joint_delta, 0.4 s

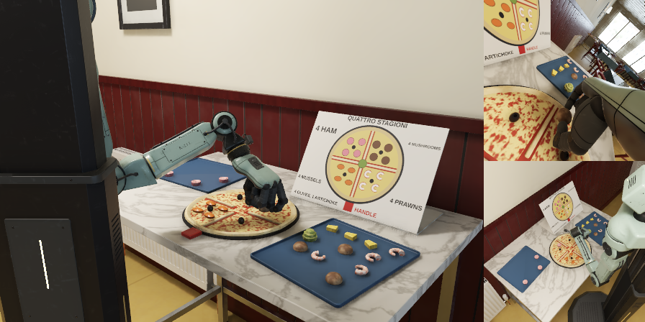R joints 65 0 113 -33 -93 55, 176 -442 907, 0 -1 -100, -60 -80 1, 17, tips 22 31 129, 23 80 130, 8 54 76, -13 51 68. Torso joints 730. Base. Camera -917 -423 1390, 96 4 -29, 3 -100 -1

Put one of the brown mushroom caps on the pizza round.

R376555407451422674485t500506498i501495498m500500500r500500501 B500500500
